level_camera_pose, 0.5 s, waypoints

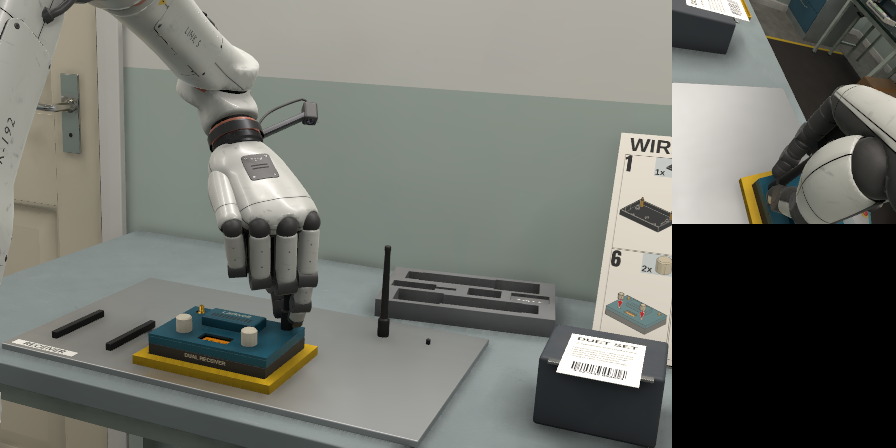R -42 324 918, 9 100 3, 43 -1 -90, 0, tips 18 52 176, 24 82 178, 9 65 89, -15 61 79, -31 60 72. Base. Camera 396, 1 24 97, 100 -4 0
R490581480509600503543499410000t500500500i500500500m500500500r500500500l500500500 B500500500

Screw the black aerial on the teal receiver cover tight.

R489581480508600500504499400000t507518494i501486495l501499500
